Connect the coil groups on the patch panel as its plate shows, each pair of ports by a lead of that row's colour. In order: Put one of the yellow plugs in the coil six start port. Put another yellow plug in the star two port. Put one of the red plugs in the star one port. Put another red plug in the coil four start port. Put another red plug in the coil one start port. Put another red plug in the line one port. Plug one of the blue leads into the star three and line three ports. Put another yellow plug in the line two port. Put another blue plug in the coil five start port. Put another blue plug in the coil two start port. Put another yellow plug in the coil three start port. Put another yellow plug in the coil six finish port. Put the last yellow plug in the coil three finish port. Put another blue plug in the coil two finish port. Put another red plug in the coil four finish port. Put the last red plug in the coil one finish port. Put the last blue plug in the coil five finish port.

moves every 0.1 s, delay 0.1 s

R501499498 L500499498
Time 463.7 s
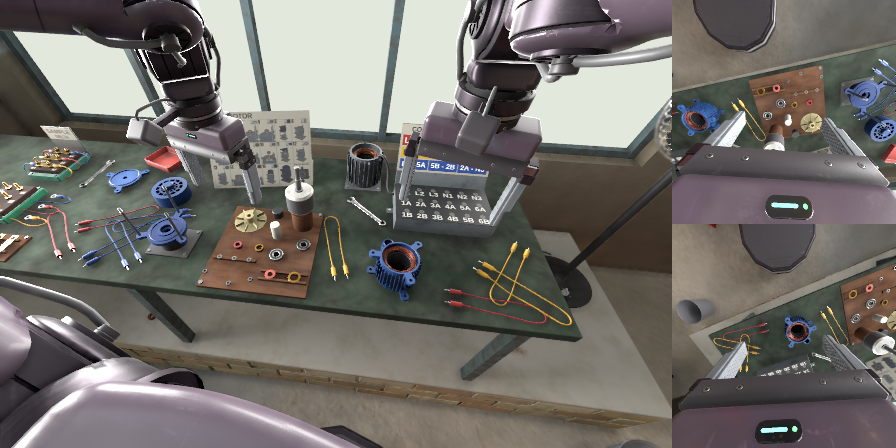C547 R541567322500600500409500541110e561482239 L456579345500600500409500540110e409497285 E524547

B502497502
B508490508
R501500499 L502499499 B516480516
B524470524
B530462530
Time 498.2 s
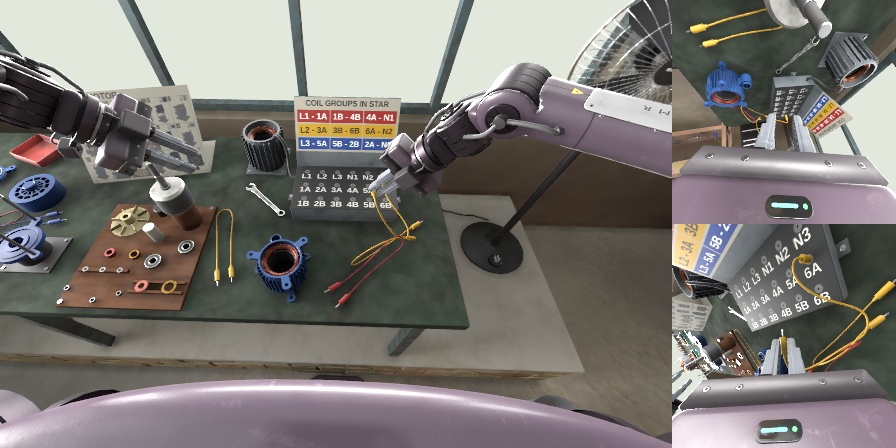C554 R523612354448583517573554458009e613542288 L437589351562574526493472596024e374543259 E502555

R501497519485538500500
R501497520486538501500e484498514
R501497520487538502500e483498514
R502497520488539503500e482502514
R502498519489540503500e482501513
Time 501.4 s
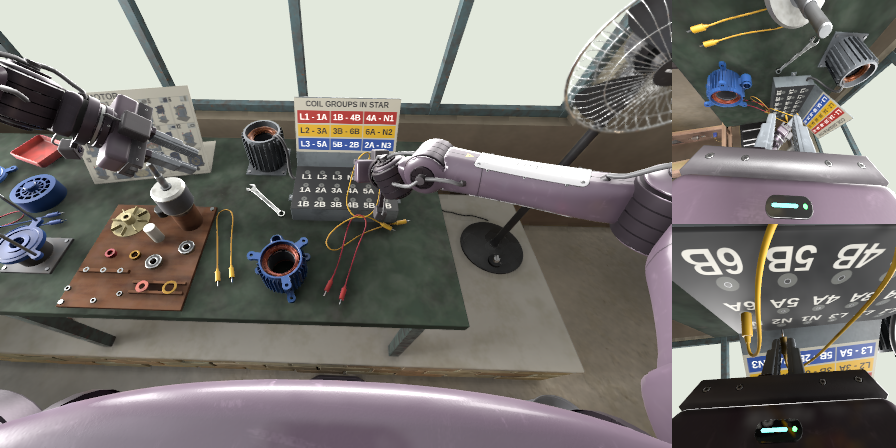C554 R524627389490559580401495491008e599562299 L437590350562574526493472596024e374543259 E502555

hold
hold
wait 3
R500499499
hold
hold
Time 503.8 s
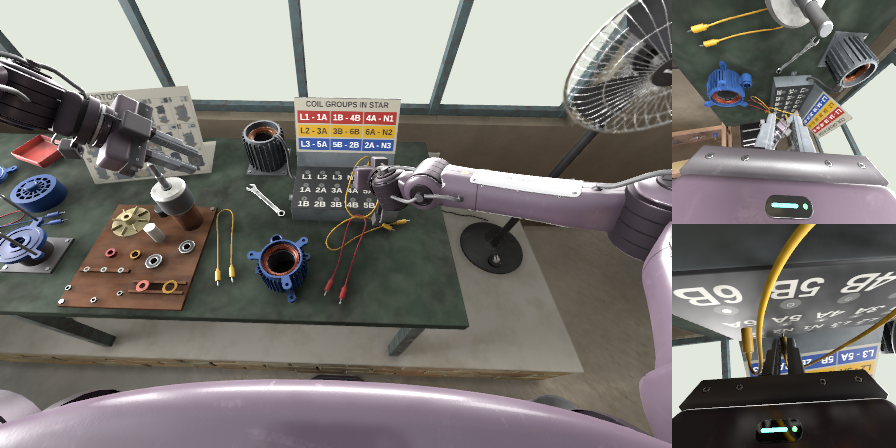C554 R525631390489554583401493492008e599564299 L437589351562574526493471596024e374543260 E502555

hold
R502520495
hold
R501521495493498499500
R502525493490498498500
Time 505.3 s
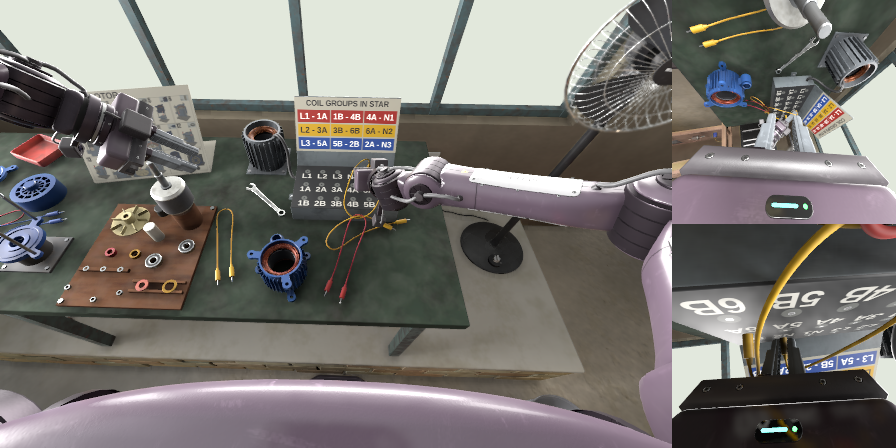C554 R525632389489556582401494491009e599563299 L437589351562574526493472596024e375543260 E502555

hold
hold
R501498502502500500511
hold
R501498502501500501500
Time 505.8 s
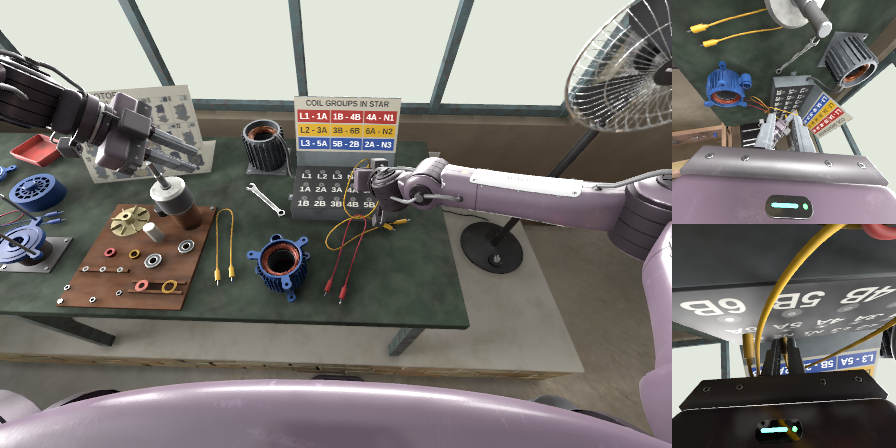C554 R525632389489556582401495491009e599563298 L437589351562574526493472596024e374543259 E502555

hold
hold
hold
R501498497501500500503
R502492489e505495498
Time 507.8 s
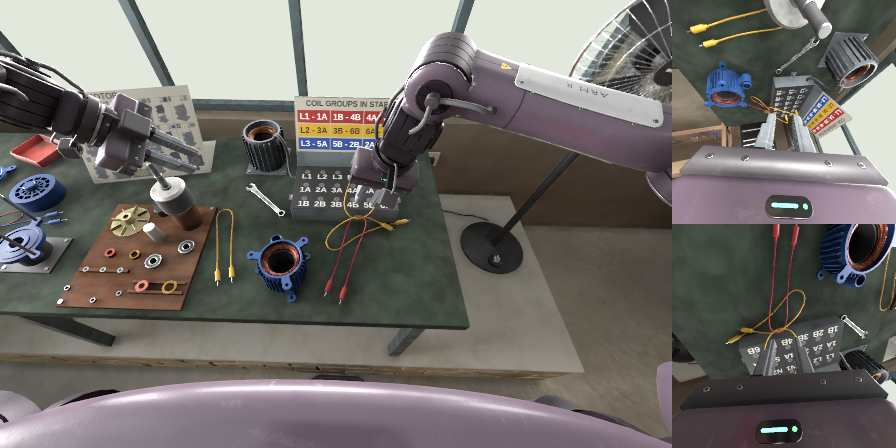C554 R518613345479597513403478510023e597545300 L437589351562574526493472596024e375544259 E502555

R492503471475502503500e483487507
R492503471476502502500e483490507
R492504471476502502500e479492508
R492506471475502502500e478493508
R493509472475501501500e476496509
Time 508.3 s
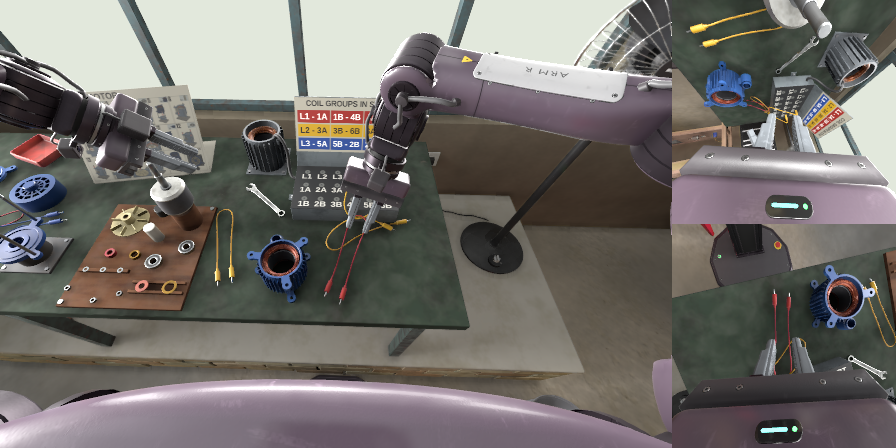C554 R513615329475592469405482524023e589538304 L437589351562574526493472596024e374544259 E502555

R493514473476501501500e472504510
R493520474476501501500e471513511
R494526476476501500500
R495532480479501500500
R496535483482501500500
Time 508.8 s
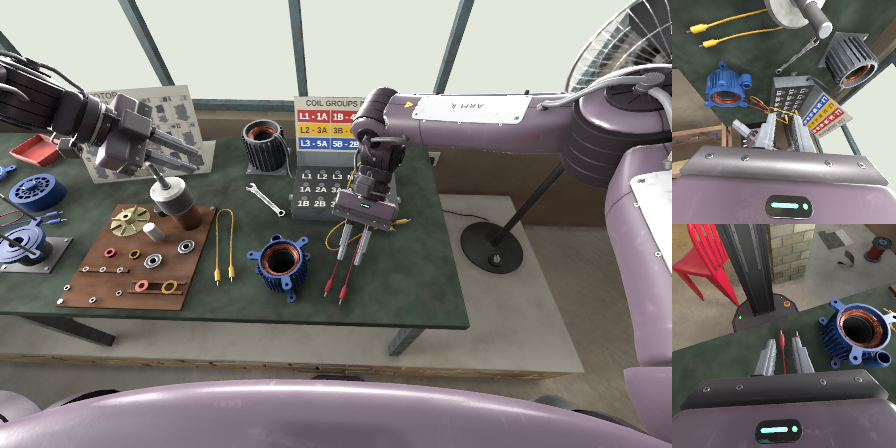C554 R509626316473568432405494532023e574542309 L437589350562574526493472596024e374544259 E502555

R498529488487500500500
R499518493493500500500
R500508496497500500500
hold
hold
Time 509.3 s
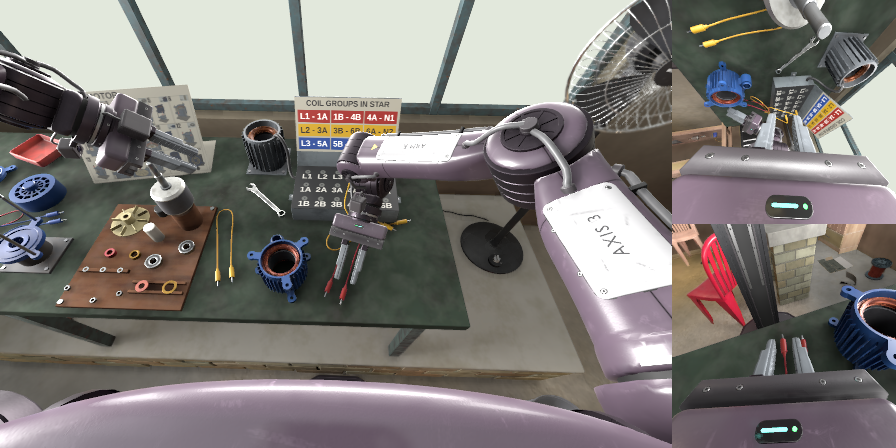C554 R508637312473555421405500533023e559552311 L437589350562574526493472596024e375544259 E502555

hold
hold
hold
R501500497
hold
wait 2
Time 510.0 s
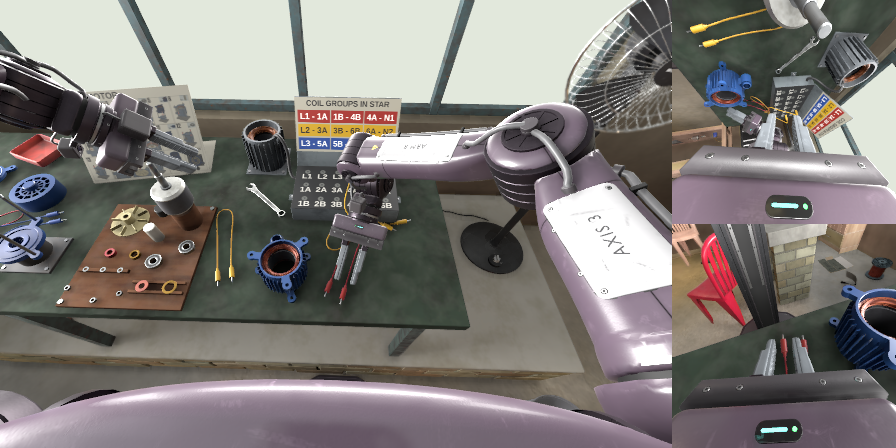C554 R508637312473556422406500533023e560553311 L437589350562574526493472596024e375544259 E502555

R501504494500499500500
R500509491500498500500
R499513490500497500500
R499514491
R500512494
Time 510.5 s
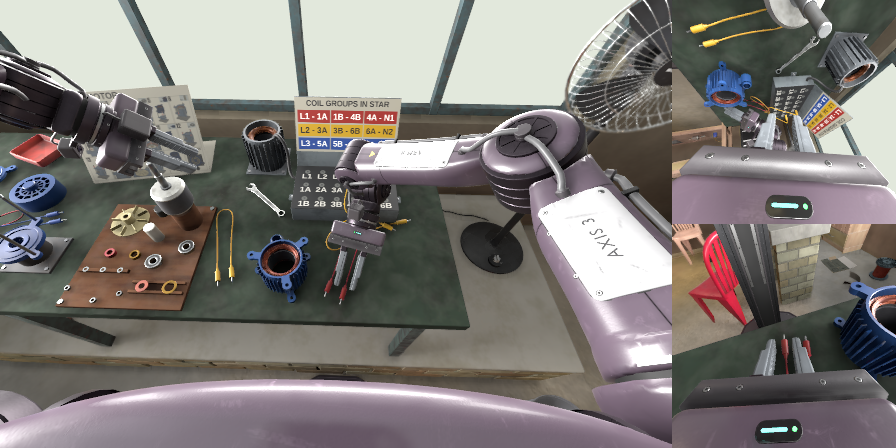C554 R507642309475556421405500530023e558556311 L437589350562574526493472596024e375544259 E502555

R501508497
R501504498
hold
hold
R501500498500499500477
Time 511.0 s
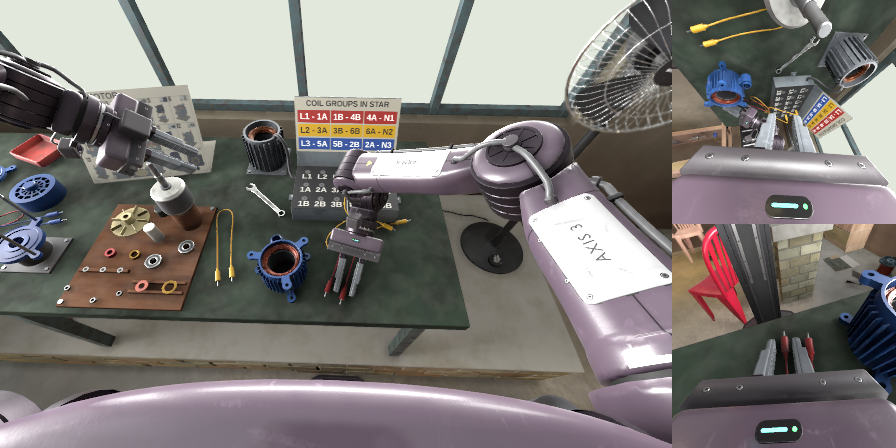C554 R507645309475556421405500530023e558558310 L437589350562574526493472596024e375544259 E502555

hold
hold
hold
hold
hold
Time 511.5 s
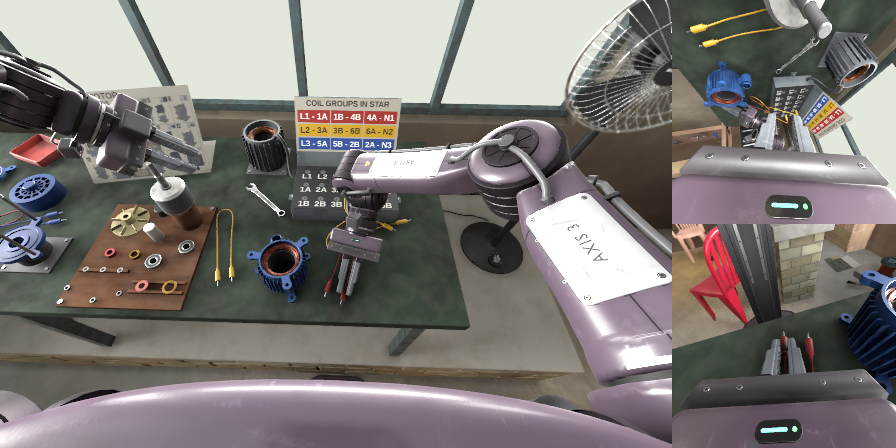C554 R507645308476555420404500529009e557557310 L437589350562574526493472596024e375544259 E502555

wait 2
R500490498502500500500
R501478499505500500500
R502464505509499500500e527473501
R502455510514499500500e529465498 Le502498502
R502454516518498500500e526464496
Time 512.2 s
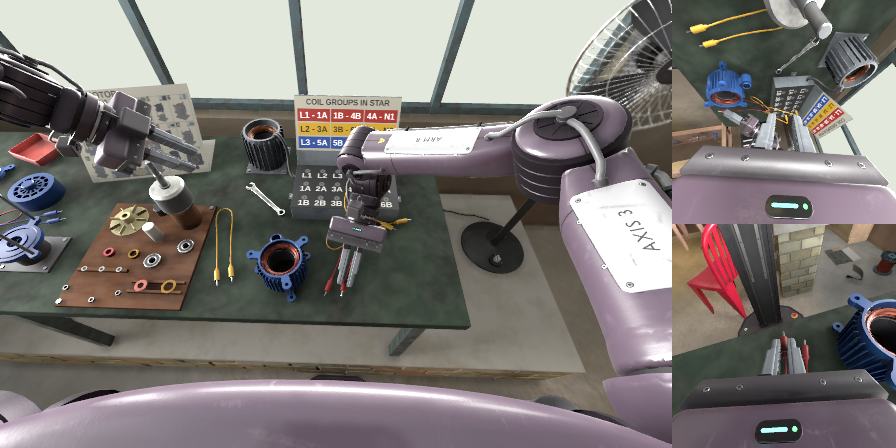C554 R507633310477564426404497528009e565550310 L437588350562574526493472596024e375543259 E502555

R503458521520497501500e521466494
R503466526521497500500e512468493
R503472533522497499500
R504480538522496499500
R505487542522496499500
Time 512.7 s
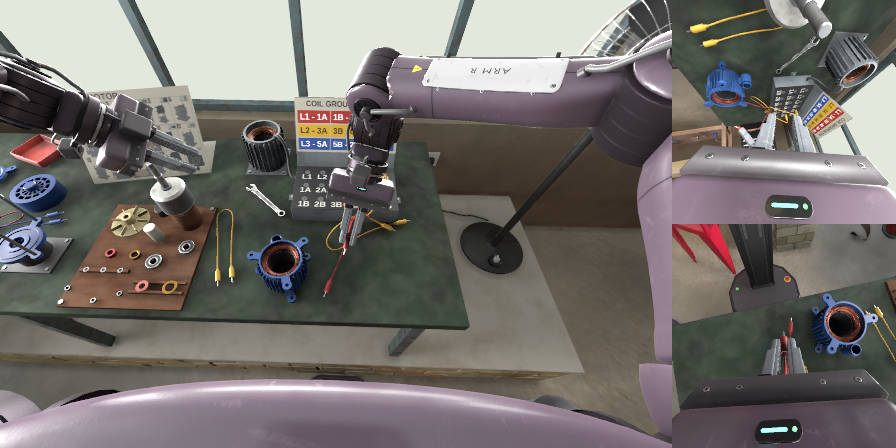C554 R508615325480587456403488520009e576533307 L437590351562574526493472596024e375543259 E502555

R506492545522496498500
R506496547521496498500e491488498
R505497548521496498500e490489498
R505497548521496497500
R505497547521496497500
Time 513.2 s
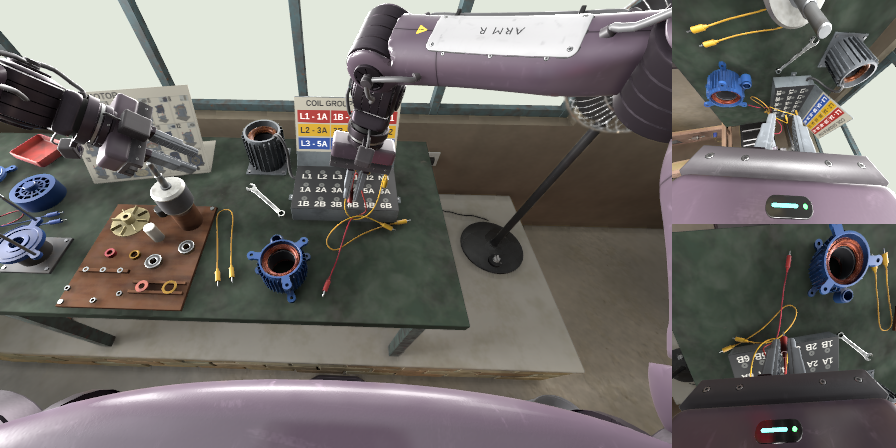C554 R511611351486599492401487507009e574525305 L437589350562574526493472596024e375543259 E502555

R506497547521496497500
R506497548521496496500
R505499548521496496500
R505508545520497496500
R505518540519497496500
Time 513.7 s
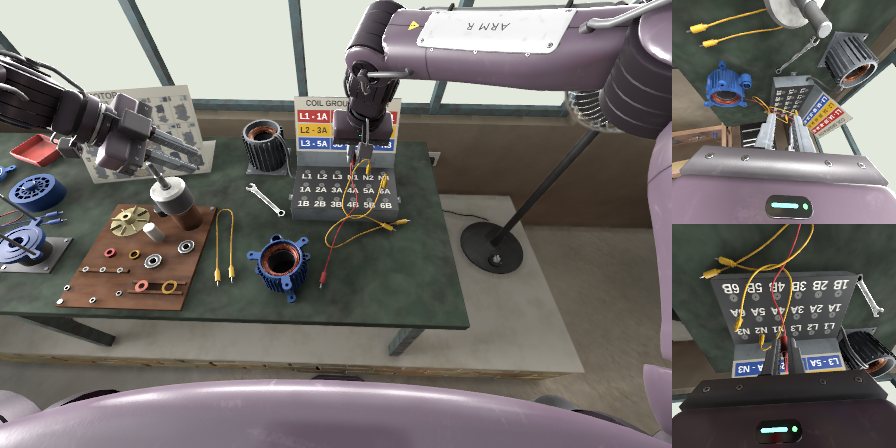C554 R513611378492595529400494495009e570524305 L437589350562574526493472596024e375543259 E502555

R504529528515497497500
R503535515510498498500e498528508
R502529505506499499500e501528507
R501519500e503523504
R501509498501500500500e501513502
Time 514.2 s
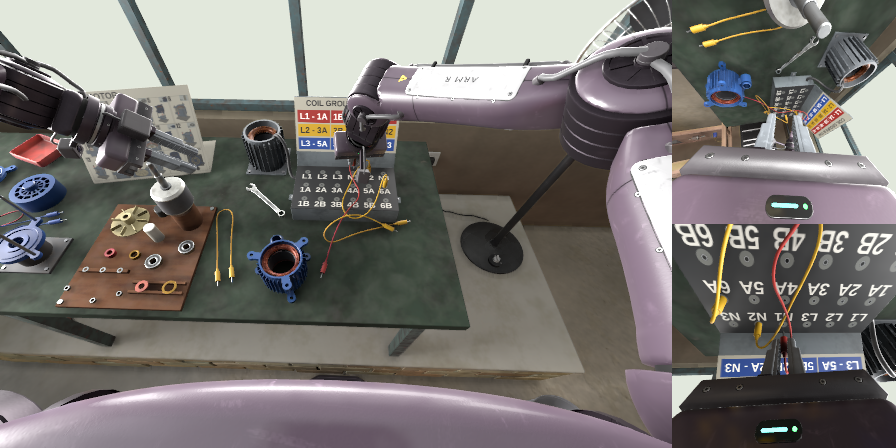C554 R515625389495588547400500490009e569535308 L437589350562574526493472596024e375543258 E502555

Re498505501
hold
hold
R500501499
R500503499
R501505498501500500500
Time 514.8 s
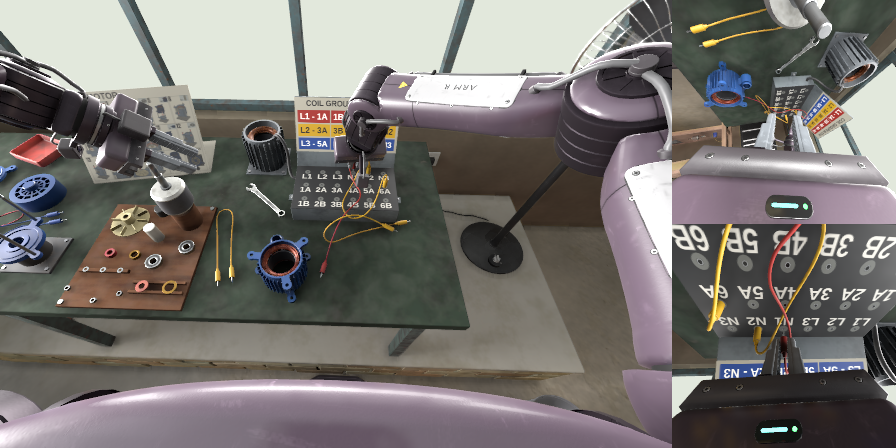C554 R515627389496588548400500491009e570538309 L437589350562574526493472596024e375543258 E502555

R501505498
R501505498
R501507497499500500500
hold
hold
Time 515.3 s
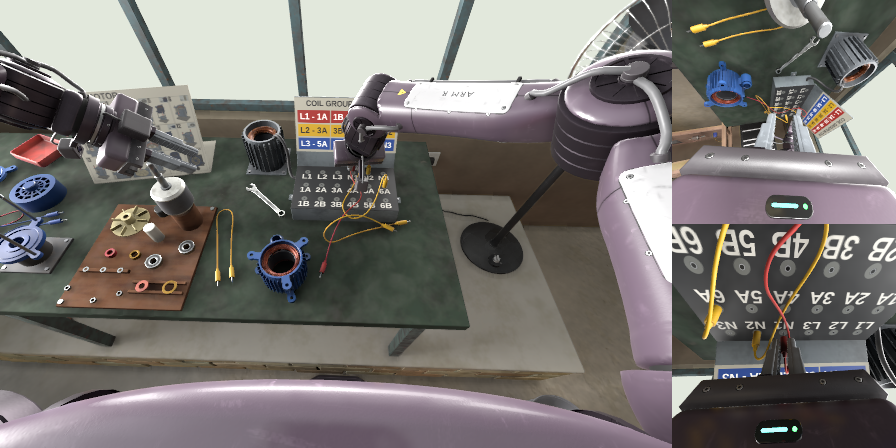C554 R515629389496587549400500491009e570540309 L437589350562574526493472596024e375543259 E502555

hold
R501507495500500500500
R501512494501500501500
R501519491498500500500e499516502
R501524489495499500500e498520503
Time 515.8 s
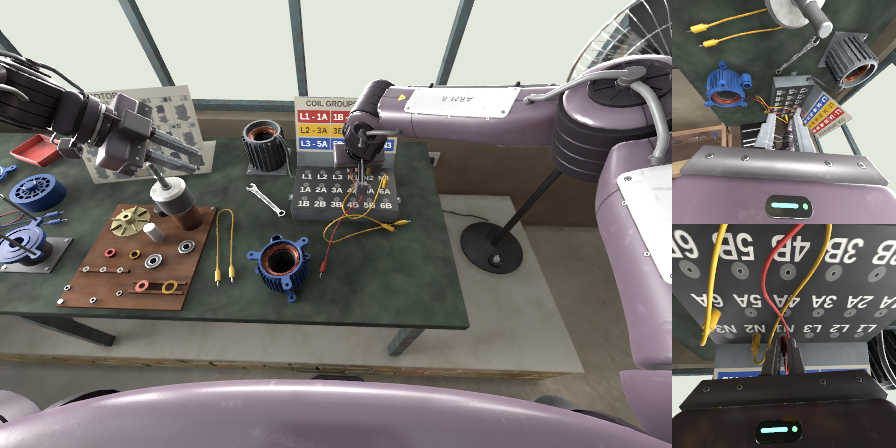C554 R515631389496585552400500491009e571541310 L437589351562574526493471596024e375543259 E502555

R501523489493499500500e497517502
hold
R501523489492499499500
hold
hold
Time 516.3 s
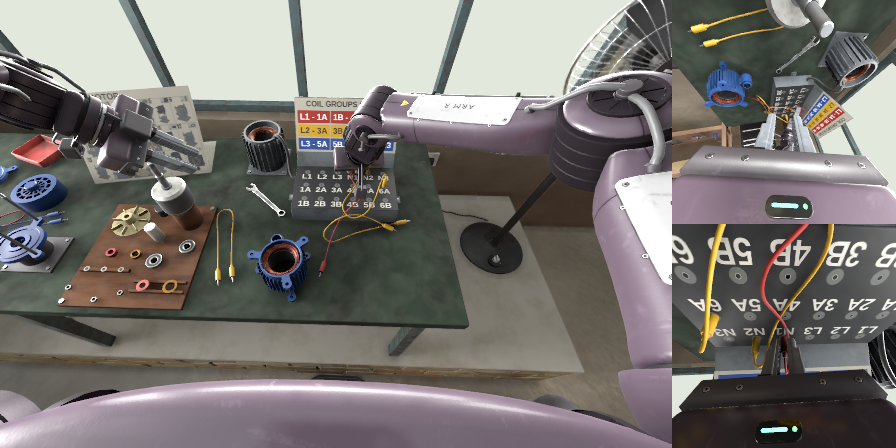C554 R514632390495585553400500492009e572544311 L437589351562574526493471596024e375543260 E502555

R501526488490499499500
R501528487488499499500
hold
hold
R502531485492498499500
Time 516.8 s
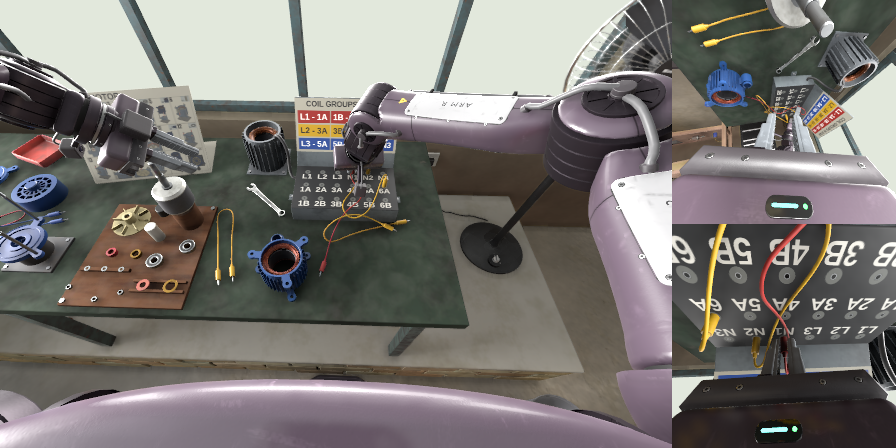C554 R514632390496586551400500492009e571544311 L437589351562574526493471596024e375543261 E502555

R502533484493498499500
R502533484492498499500
hold
hold
R501517492494499499500
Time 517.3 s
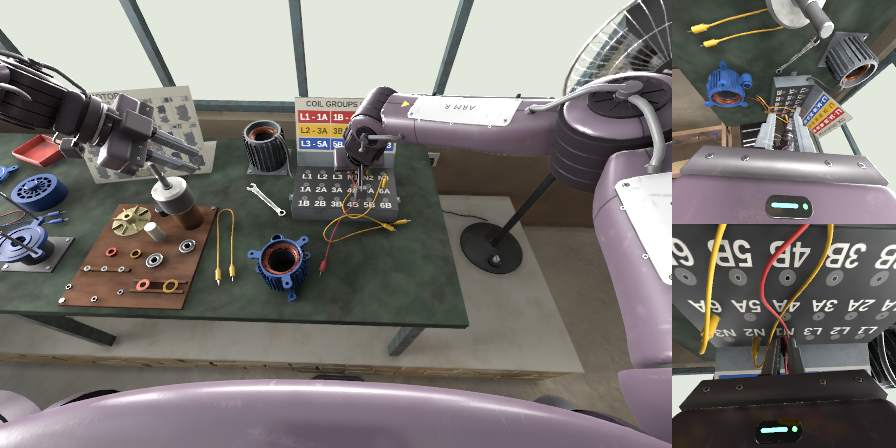C554 R515632390495584554400500492009e572544311 L437589351562574526493471596024e375543261 E502555

R500502498497499499500
R500499500
hold
hold
hold
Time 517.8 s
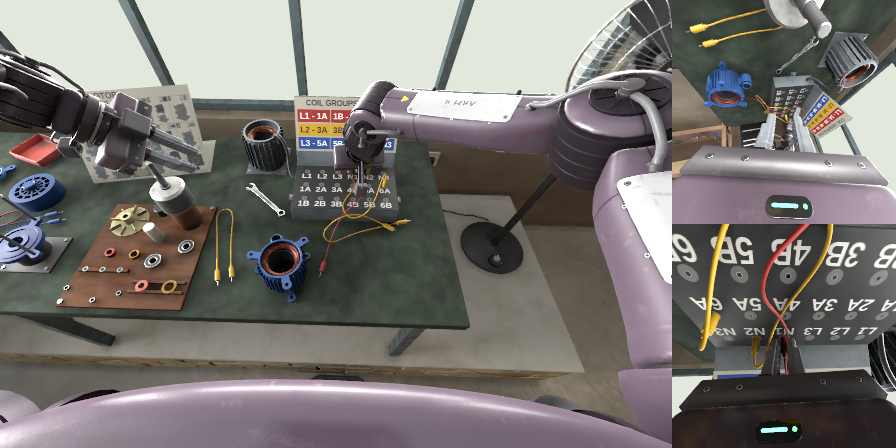C554 R514631389496586551400500491009e572544310 L437589351562574526493472596024e375543259 E502555

hold
hold
R500499499501499501511
hold
hold
hold
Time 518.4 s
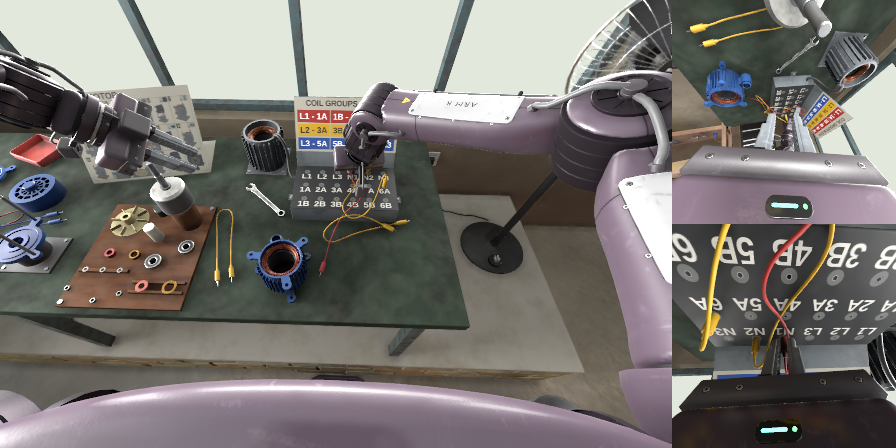C554 R514631389495585552400500490009e572544309 L437589350562574526493472596024e374543259 E502555

hold
hold
R503494495500501500503
R503483489e505490498
R503469483500500500500e509480496
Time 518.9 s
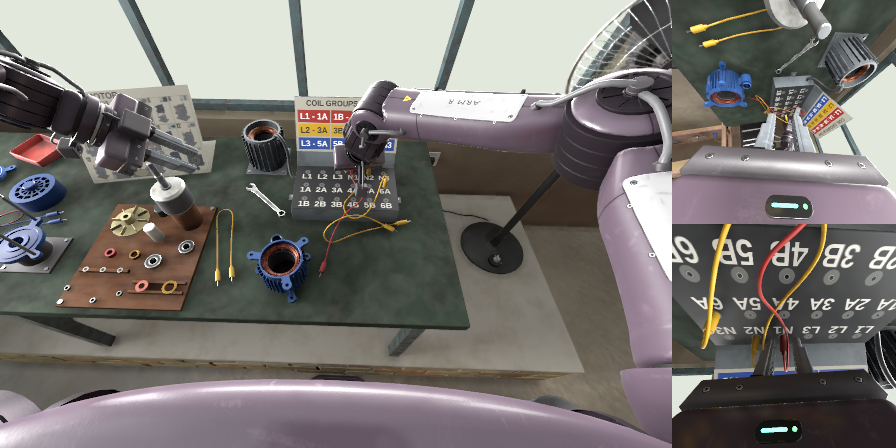C554 R514629388495585552400500491023e573543309 L437589350562574526493472596024e375543258 E502555

R503456478e513474493
R500457473494501503500e511478493
R495472468484504507500e504488496
R491487467477507509500
R490497468475508509500
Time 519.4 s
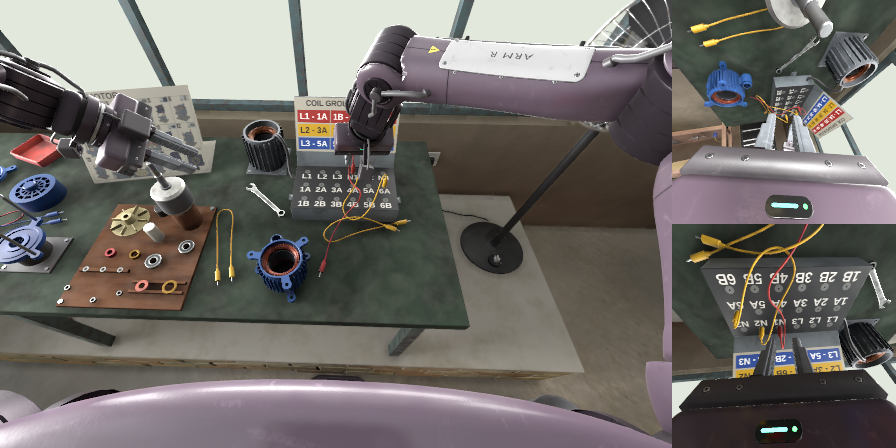C554 R513611374491592539400492495023e579532306 L437589351562574526493472596024e374543259 E502555

R490503468474508509500
R490504468474508509500
R490504468474508508500e483505505
R490505468474508506500e478498504
R490504469474508505500e475498504
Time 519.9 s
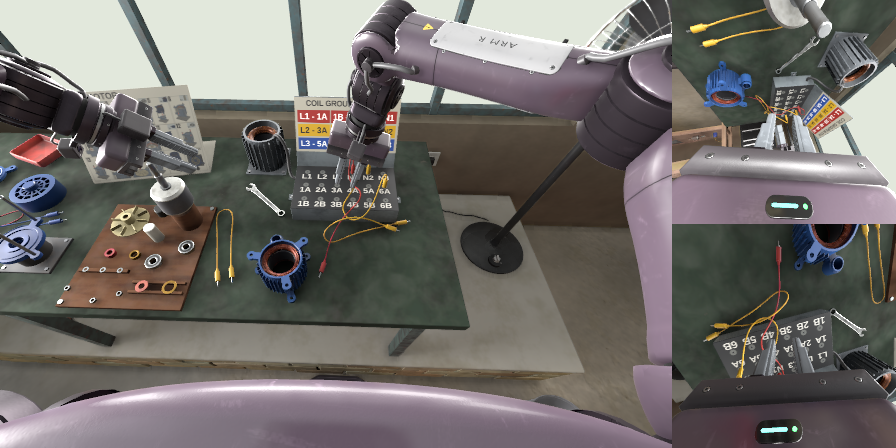C554 R507613357478597494404480518023e575535308 L437589350562574526493472596024e374543259 E502555

R490504468473508505500e474502504
R490505468473507504500e473505504
R490507468473507503500e471508504
R489513467474506503500e470516504
R489522466475506502500e471524503
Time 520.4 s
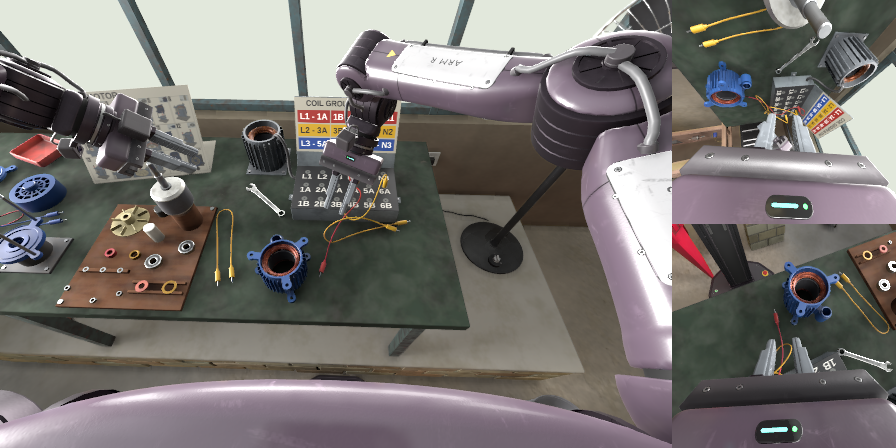C554 R501616341468582452409488541023e563536309 L437589350562574526493472596024e375543259 E502555

R490532469479504501500
R493541474486502501500
R495539481492501500500
R498528487496501500500
R500515493
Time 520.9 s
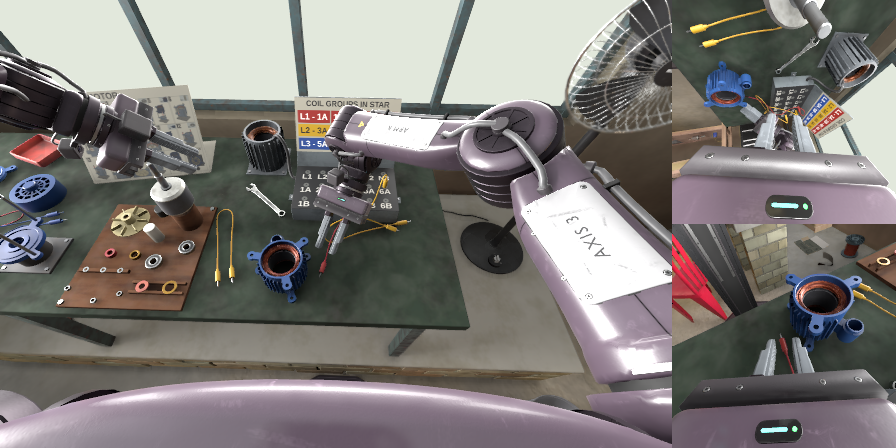C554 R497635328464564432412500547023e551552310 L437590350562574526493472596024e375543258 E502555

R501506496
hold
hold
R500504495501494500500
R499509493501487500500
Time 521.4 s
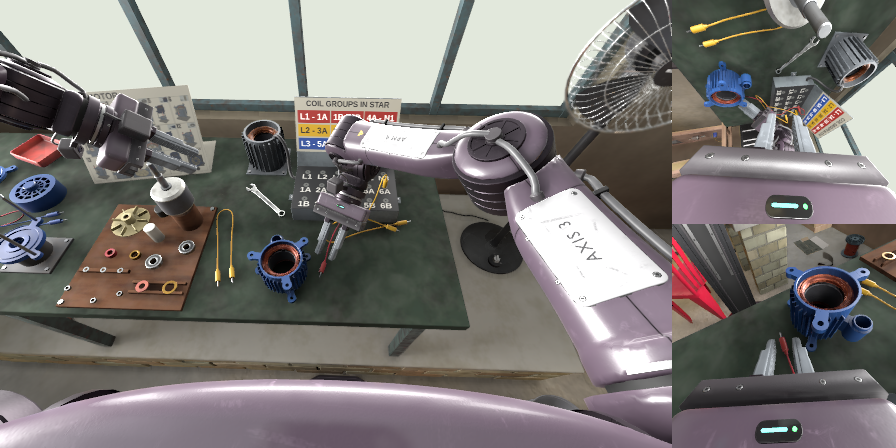C554 R497638327464564432412500547023e551555310 L437589350562574526493472596024e375543259 E502555

R498512492501485500500
R498513492500487500500e476505493
R500512494500492500500e489504498
R502508496e497504499
R502504498e499504500
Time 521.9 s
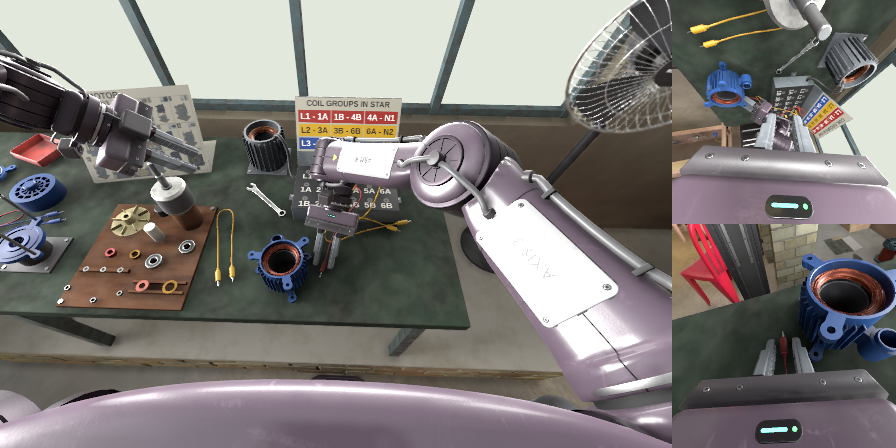C554 R496644324480564426404500527023e539555308 L438589350562574526493472596024e375543259 E502555

Re500503499
hold
R501500499500500500477
hold
hold
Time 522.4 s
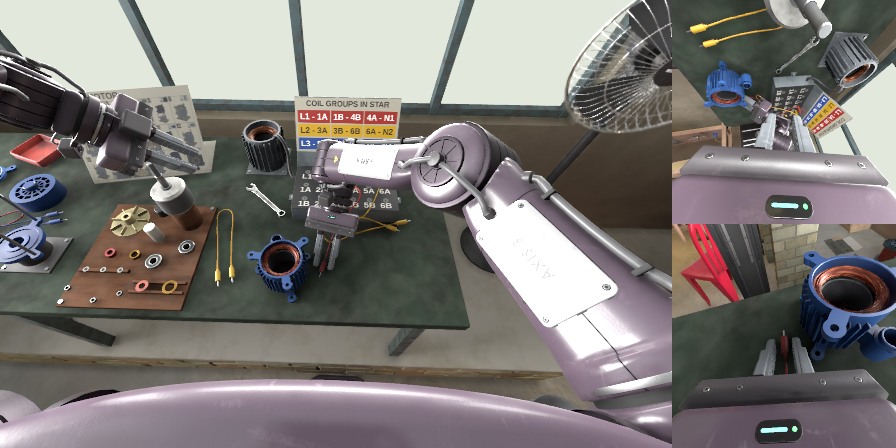C554 R496645324480564426404500527023e539555308 L437589350562574526493472596024e375543259 E502555

R501500498501500500500
hold
R500500498
hold
hold
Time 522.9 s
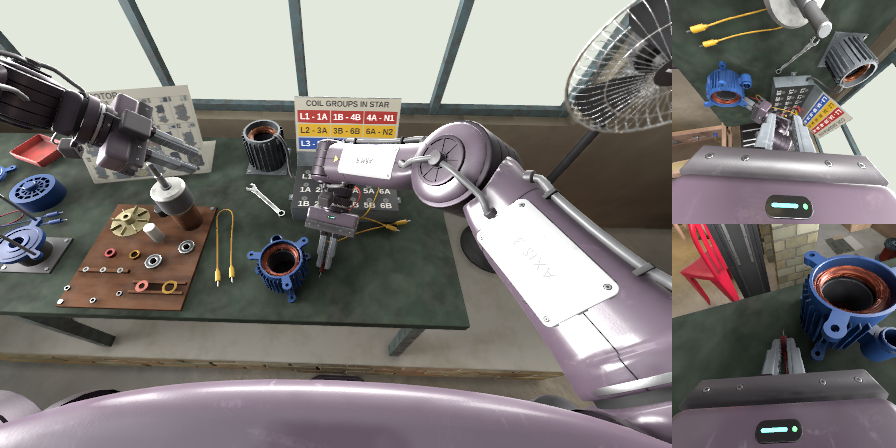C554 R496645324480564426404500526008e539555308 L437589350562574526493472596024e375543259 E502555

hold
R501490499502499501500
R501477500504499503500
R503462504509497507500e519472505
R505452507515494510500e532467504
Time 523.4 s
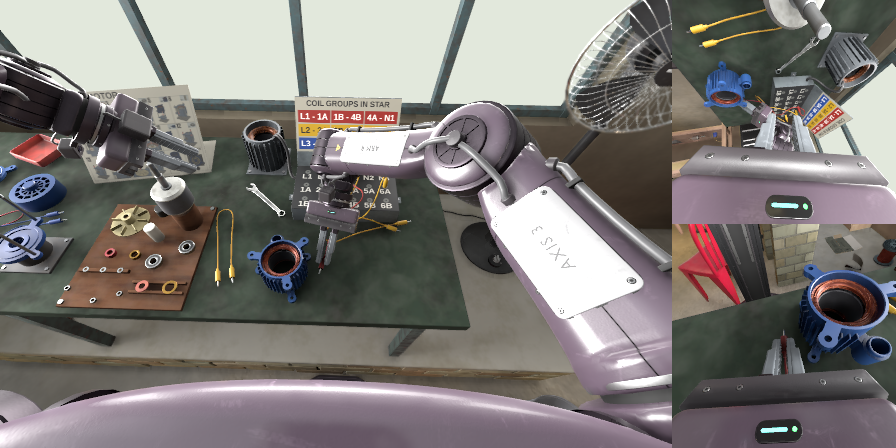C554 R496636325478569431403493524007e545547309 L438589350562574526493472596024e375543258 E502555

R507450512520491512500e545462502
R509454517524489513500e548465497
R510463524526487514500e541470493
R511473531527486513500
R513482536528485511500
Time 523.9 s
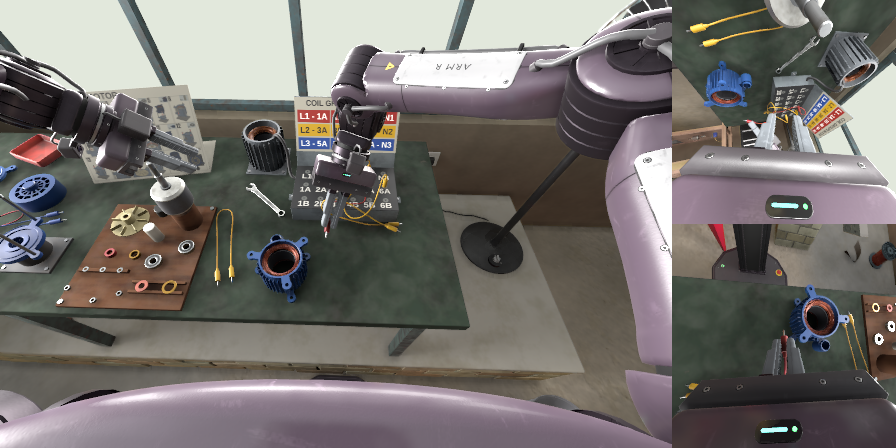C554 R499615335472586458406467497007e566532308 L437589350562574526493472596024e374543259 E502555

R515489539528485510500
R516493541529485509500
R516495541529485507500
R516496541529485505500
R516498541530485503500e516496493
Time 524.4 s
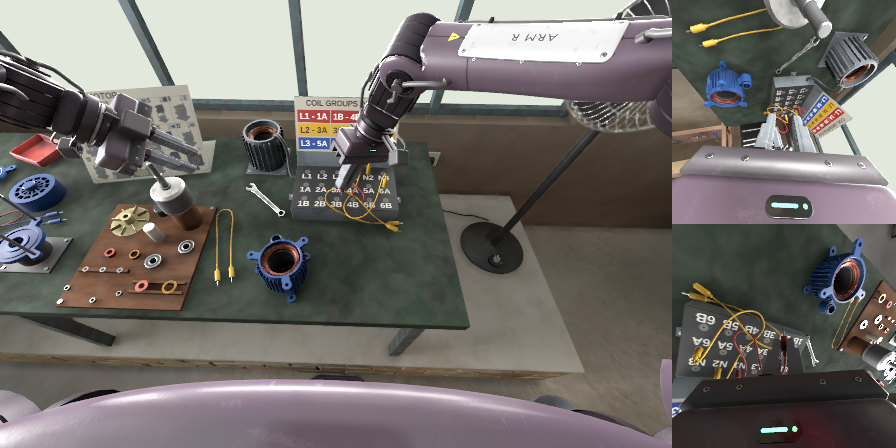C554 R507611358464593497419467452007e581525303 L437589350562574526493472596024e374543259 E502555

R516505541530486502500e514501495
R514515537528487501500
R511528526522490500500
R507534515515494499500
R503530506508497499500
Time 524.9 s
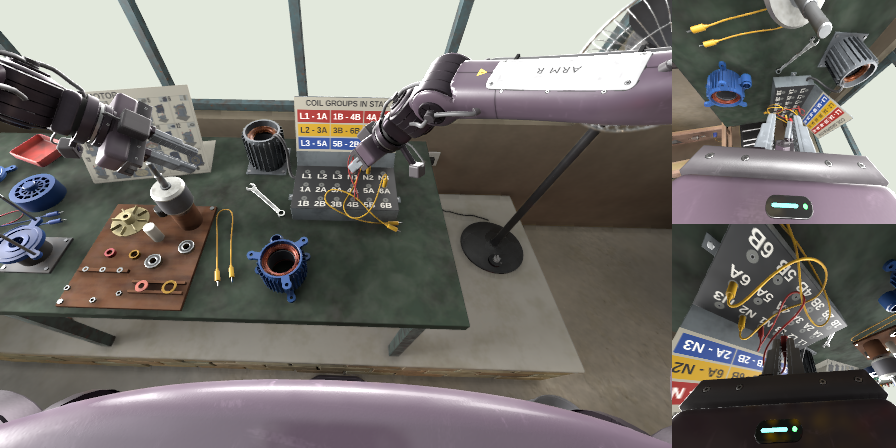C554 R514619377459585532434496425007e589528301 L437589350562574526493472596024e374543259 E502555

R501519501
R501509498
hold
hold
hold
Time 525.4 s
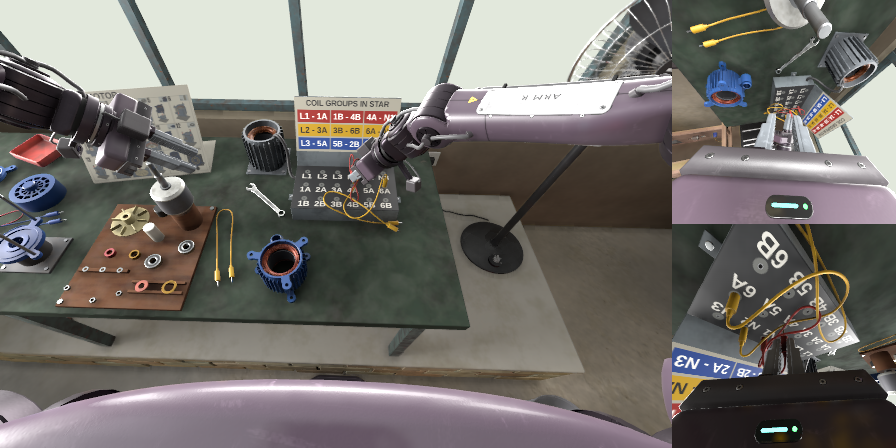C554 R514626378459584535436500423007e589533303 L437589350562574526493472596024e374543259 E502555

hold
hold
R499503499501499501500
R499506499
R504504500
R509500500
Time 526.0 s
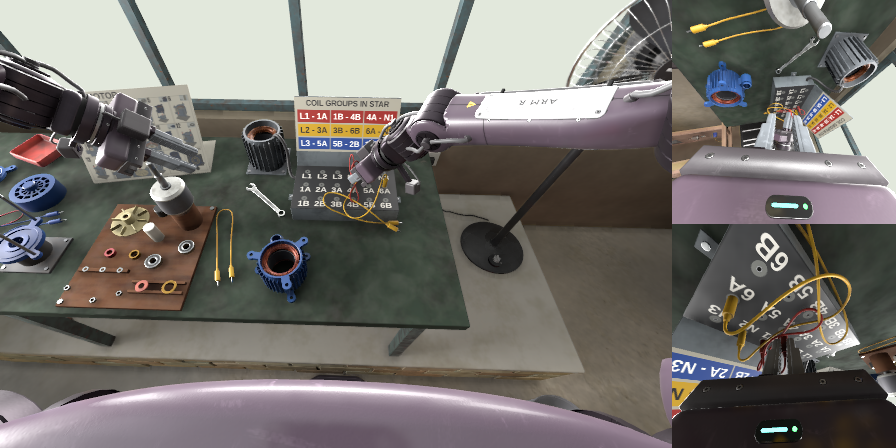C554 R514628378458583535436500423007e589535303 L437589350562574526493472596024e374543259 E502555

R512499500
R510499500
R502498499
R494498498
R491498498
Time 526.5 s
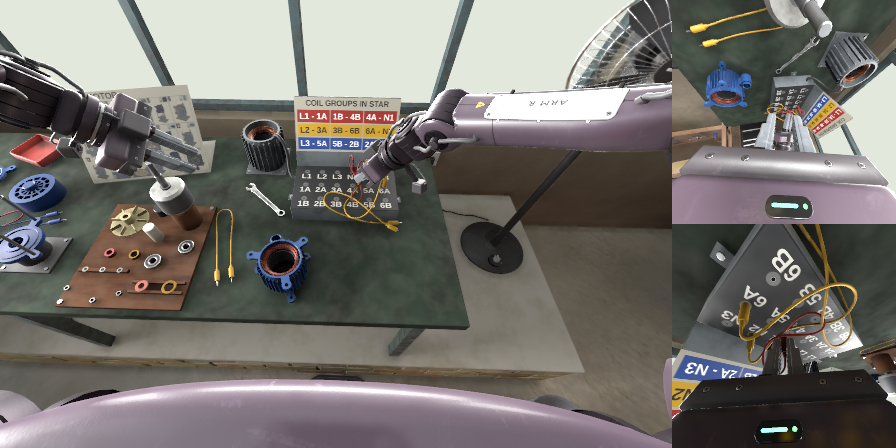C554 R517628378458583535436500423007e591535302 L437589350562574526493472596024e374543259 E502555

R492498498
hold
hold
R501500499
hold
